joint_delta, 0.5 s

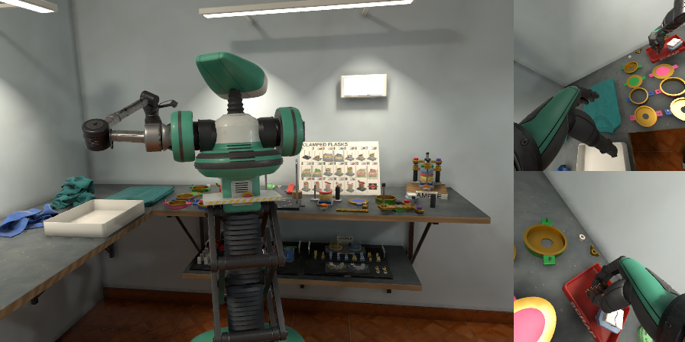R joints 94 2 -117 43 82 -42 48, 697 -7 69, -1 1 -100, 99 11 -1, 13, tips 16 31 124, 23 58 125, 7 60 125, -10 43 56, -22 42 51. L joints 82 95 -47 130 87 -82 37, 398 332 336, 0 1 -100, -100 -1 0, 96, tips 15 12 123, 21 -106 124, 4 -106 125, -13 -107 122, -28 -104 102. Torso joints 265. Base. Camera -1461 141 523, 97 -14 -19, -15 -99 -3

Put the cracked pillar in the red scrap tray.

R459477504447492520484487t501513496i499494498m499492497r500500500l500500500 L499497500498498499500500 B500500500
